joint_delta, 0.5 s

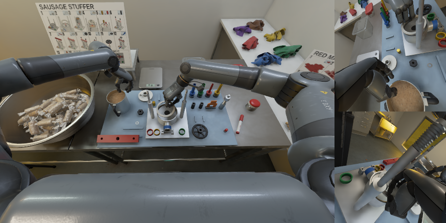R joints 65 48 -74 96 112 -60 -65, 496 -28 112, -2 0 -100, -41 91 1, 0, tips 17 33 108, 24 51 109, 6 44 65, -13 42 58. L joints 69 68 -79 99 92 -61 -15, 573 240 149, -20 34 -92, -47 79 40, 25, tips 17 -26 123, 25 -68 124, 6 -67 124, -13 -40 67. Torso joints 777. Base. Head 0 58. Camera 119 0 656, 52 0 -85, -1 -100 0

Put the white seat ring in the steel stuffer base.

R496513499519494508504500t501504499i500495497m500500500r500500500 L499500500500499500500501t500500500i500500500m500500500r500500500 B500500500
